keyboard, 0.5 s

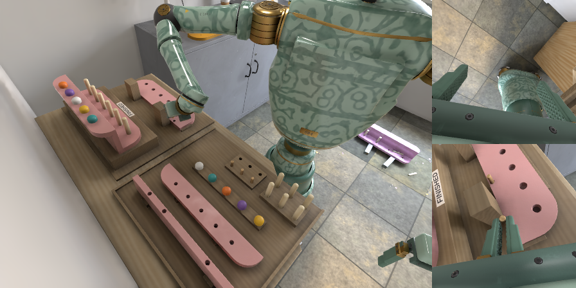R -133 553 662, -41 73 55, 86 10 50, 9. L 453 527 120, 0 100 0, -91 0 42, 110. Base. Camera 638, 3 74 68, 100 -5 0

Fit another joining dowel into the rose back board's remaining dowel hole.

R> a2 f13 w9 i4 q6 l4 x8
